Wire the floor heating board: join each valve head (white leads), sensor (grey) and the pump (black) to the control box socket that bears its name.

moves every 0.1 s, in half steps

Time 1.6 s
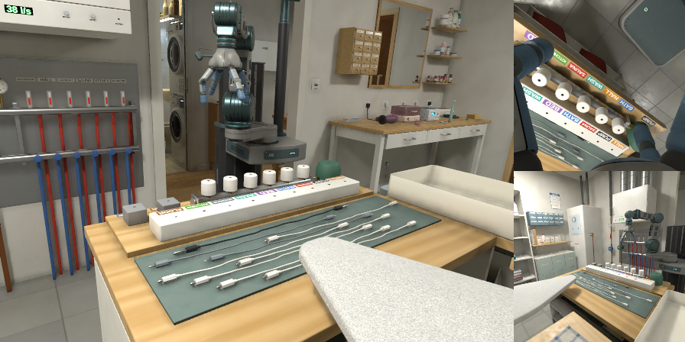C516 R478527540500600499588500547125t500429657i624500638m500573658r376500638e486473610

R584490519t500513500m500488500
R584490519t500512500m500488500
R584490519t500512500m500488500
R586490517t500512500m500488500
R564494513t500512500m500488500
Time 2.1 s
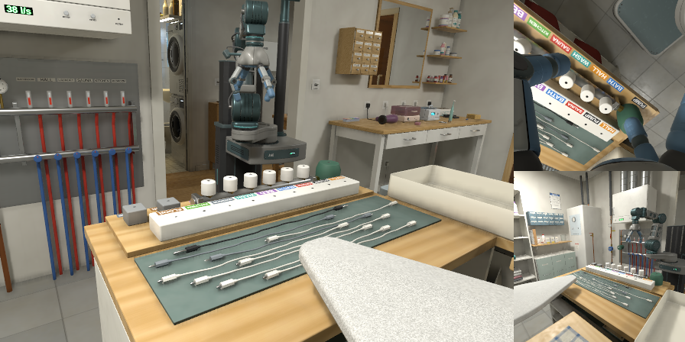C516 R500524544500600499588501547088t500449657i624500638m500555658r376500638e490475614

R528496506t500512500m500488500
R504498499t500512500m500488500
R499500498t500512500m500488500
Rt500512500m500487500
Rt500512500m500487500
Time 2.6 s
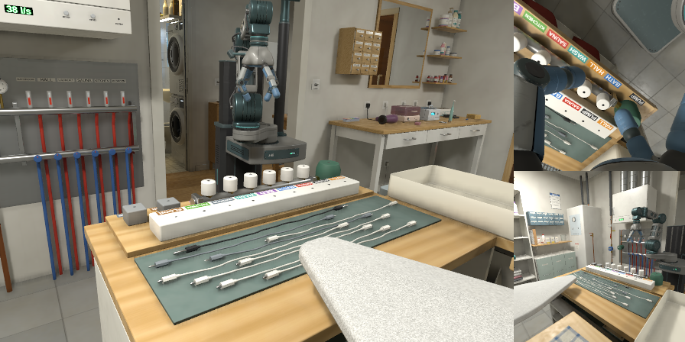C516 R502524545500600500588500548050t500468658i624500638m500537658r376500638e490475614

Rt500512500m500487500
Rm500487500
R500496500t500505500m500488500
R500484500t500503500m500494500e500486500
R500468500t500503499m500496498e500468500
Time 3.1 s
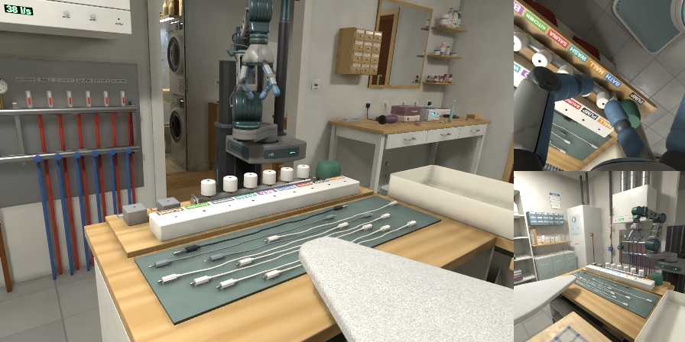C516 R502522545500600500588500548023t500479658i624500638m500521658r376500638e490474614

R500454500t500508497i497500503m500490495r503500503e500456500
R500450500t500501500i500500501m500499500r500500501e500456500
R500452500e500458500
R501462502i501500499r499500499e498458501
R500478500e499468503
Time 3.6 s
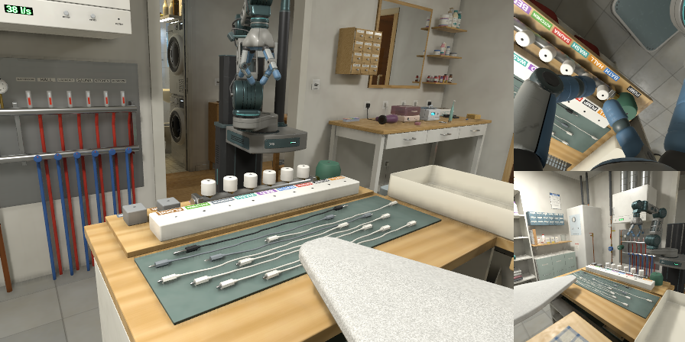C516 R502510545500600500588500548019t500481657i624500638m500519657r376500638e490463614

R500494500
hold
hold
hold
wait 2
B500500495
